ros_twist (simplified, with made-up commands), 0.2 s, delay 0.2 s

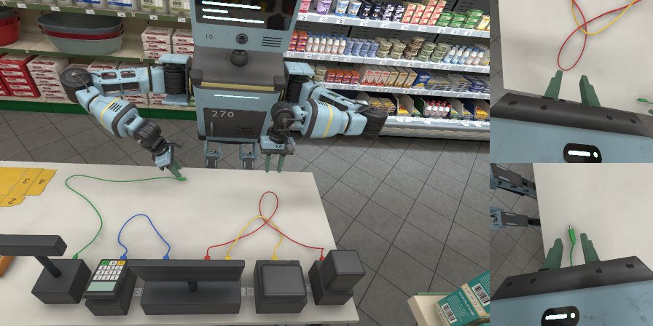R 312 -219 915, -5 41 -91, 99 13 0, 34. L 385 140 1021, 18 0 -98, 3 -100 0, 34. Base. Camera 1048 -44 1665, -73 9 -68, 3 100 9

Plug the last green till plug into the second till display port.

right_twist: {linear: {x: -0.003, y: 0.012, z: -0.067}, angular: {x: 0.00, y: 0.00, z: 0.02}}
right_gripper: {position: 0.034}
left_twist: {linear: {x: 0.000, y: 0.000, z: 0.000}, angular: {x: 0.00, y: 0.00, z: 0.00}}
left_gripper: {position: 0.034}
cmd_vel: {linear: {x: 0.000, y: 0.000}, angular: {z: 0.00}}
